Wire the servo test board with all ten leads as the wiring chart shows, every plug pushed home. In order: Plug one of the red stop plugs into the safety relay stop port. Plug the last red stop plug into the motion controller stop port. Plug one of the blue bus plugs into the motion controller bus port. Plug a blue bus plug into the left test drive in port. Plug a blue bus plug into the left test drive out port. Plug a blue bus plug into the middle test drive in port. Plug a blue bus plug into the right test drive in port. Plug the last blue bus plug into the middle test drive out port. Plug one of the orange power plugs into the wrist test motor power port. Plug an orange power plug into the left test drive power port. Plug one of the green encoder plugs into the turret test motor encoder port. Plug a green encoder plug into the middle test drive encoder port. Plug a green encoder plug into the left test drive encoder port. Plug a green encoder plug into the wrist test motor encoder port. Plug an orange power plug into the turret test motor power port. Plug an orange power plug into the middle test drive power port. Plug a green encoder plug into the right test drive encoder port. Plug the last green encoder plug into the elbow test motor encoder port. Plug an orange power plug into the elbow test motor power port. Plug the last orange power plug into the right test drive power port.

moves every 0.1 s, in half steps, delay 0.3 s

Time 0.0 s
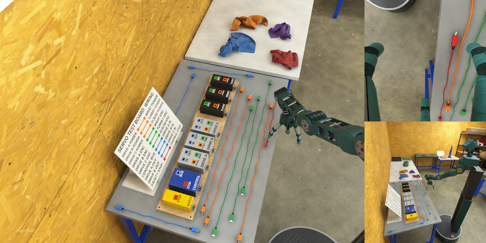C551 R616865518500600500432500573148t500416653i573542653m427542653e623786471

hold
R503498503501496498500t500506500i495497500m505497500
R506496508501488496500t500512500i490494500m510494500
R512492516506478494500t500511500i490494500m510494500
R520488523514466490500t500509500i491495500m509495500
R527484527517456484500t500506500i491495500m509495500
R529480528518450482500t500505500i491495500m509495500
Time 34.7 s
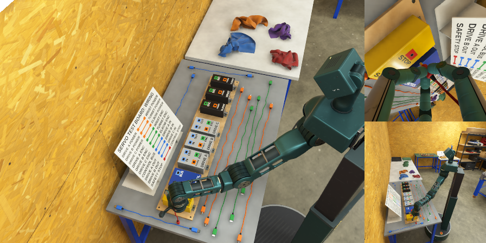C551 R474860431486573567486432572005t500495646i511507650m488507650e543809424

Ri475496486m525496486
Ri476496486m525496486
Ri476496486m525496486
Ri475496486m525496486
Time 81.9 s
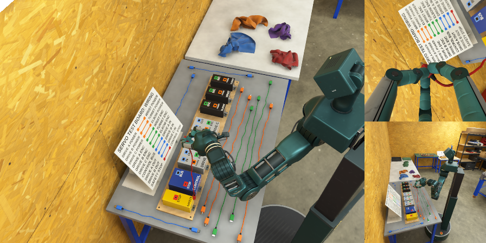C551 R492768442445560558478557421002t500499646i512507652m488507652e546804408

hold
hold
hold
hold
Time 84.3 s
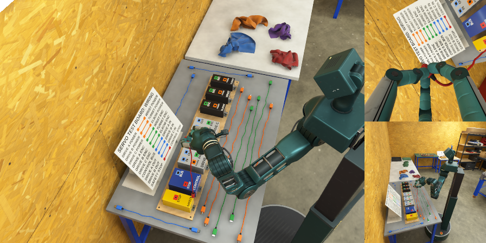C551 R492768441449565556481555419002t500499646i512507652m488507652e543799408

hold
hold
hold
hold
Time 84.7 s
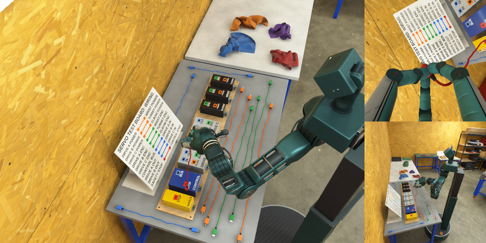C551 R492768441449565556481555419002t500499646i512507652m488507652e543799408

hold
hold
B499500496
B497500482
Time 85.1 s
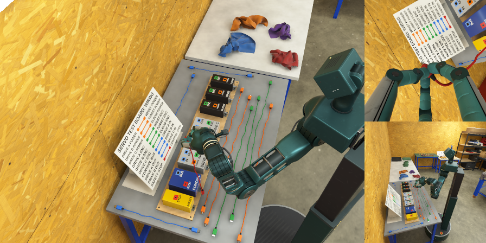C551 R492768441449565556481555419002t500499646i512507652m488507652e543799408

R501500502 B493500464
B490500451
B490500448
B492500456
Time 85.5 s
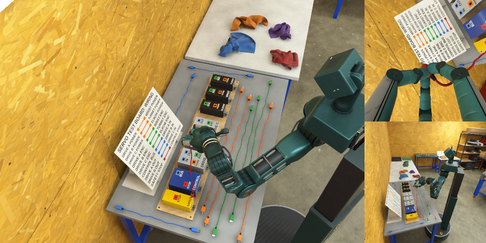C551 R493768445451565558479556420002t500499646i512507652m488507652e543799409

B495500473
B502500496
R496500499 B516500518
B533501536
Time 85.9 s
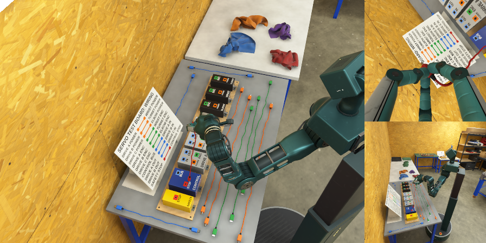C551 R499768460459565564468555423002t500499646i512507652m488507652e544800418

R494502506 B544502547
B546502549
R494504505 B540502542
B526501527
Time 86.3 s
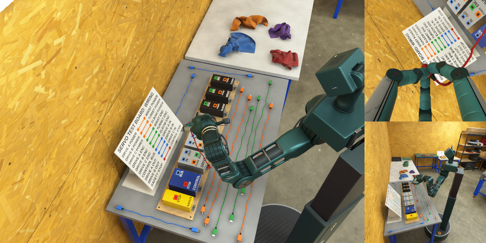C551 R493767458456565562472556422002t500499646i512507652m488507652e541799420

R508496488 B513500510
B514500500
B525500500
B533500501
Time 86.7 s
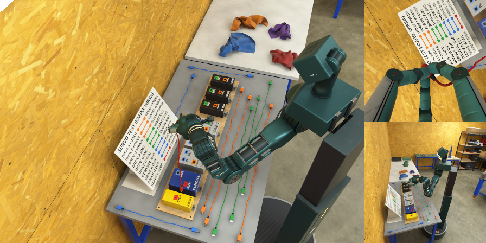C551 R480769458450566556481555419002t500499646i512507652m488507652e532799424

R485508521 B529500501
B515500500
hold
hold
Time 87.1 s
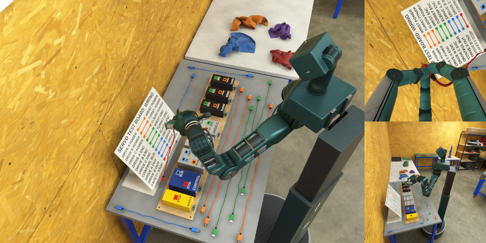C551 R475768464449565557481556419002t500499646i512507652m488507652e527799430

hold
hold
hold
hold
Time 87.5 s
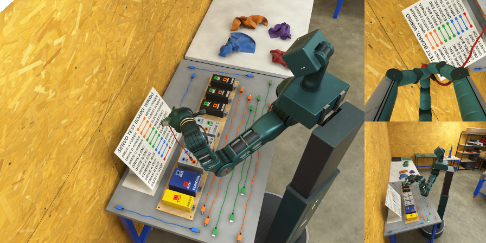C551 R474768465449565557481556419002t500499646i512507652m488507652e524800433

hold
hold
hold
hold
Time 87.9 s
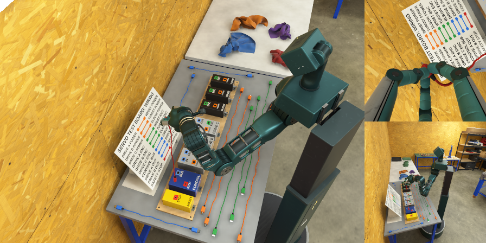C551 R472769467450566556481555419002t500499646i512507652m488507652e524800433

hold
hold
hold
hold
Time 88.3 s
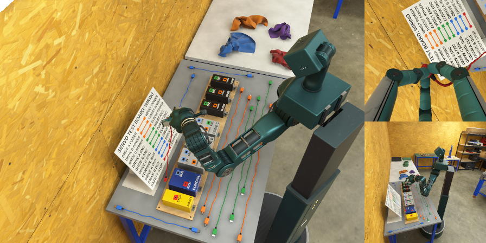C551 R473768466449565557481556419002t500499646i512507652m488507652e524800433

Rt500506496i476487484m525487483
hold
hold
Ri475487483m525487483
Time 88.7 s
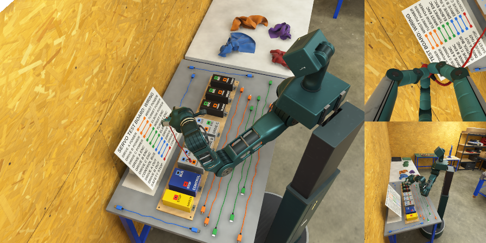C551 R473768466449565557481556419002t500499646i512507652m488507652e524800433

Ri475487483m525487483
Ri475487483m525487483
Ri475487483m525487483
Ri475487483m525487483
